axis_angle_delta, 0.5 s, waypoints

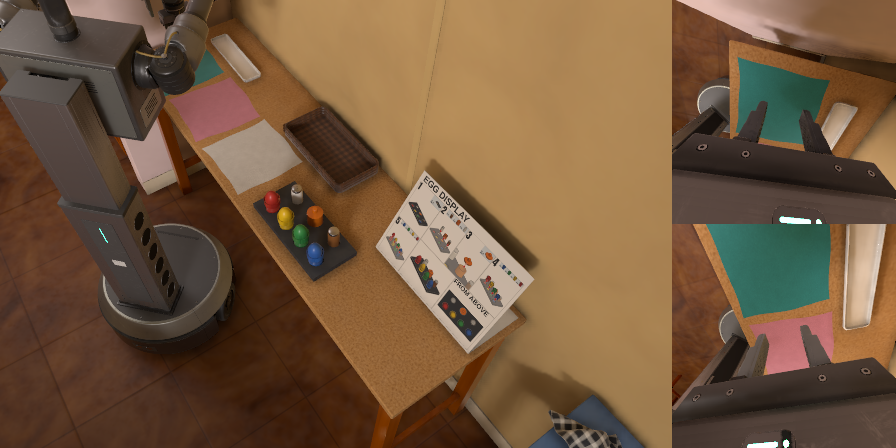R 522 -61 198, 0 0 -100, 72 -69 0, 45. L 664 88 194, 0 0 -100, 72 -69 0, 46. Camera -1042 -934 1486, 57 11 -82, 21 -98 1

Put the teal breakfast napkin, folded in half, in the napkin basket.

right position: 0.0 0.2 -15.2
left position: 0.0 0.3 -15.0
